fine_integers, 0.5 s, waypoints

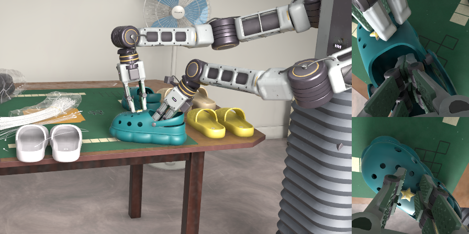R 650 -369 111, -18 11 -98, -98 7 19, 26. L 587 -322 66, 42 -42 -80, -71 -70 0, 0. Camera 1184 1325 585, -36 -89 -28, -93 36 6
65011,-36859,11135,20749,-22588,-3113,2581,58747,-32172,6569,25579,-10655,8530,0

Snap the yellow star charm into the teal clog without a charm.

65273,-36743,11335,22337,-21148,-2709,0,58778,-31967,4995,25659,-10567,8500,13
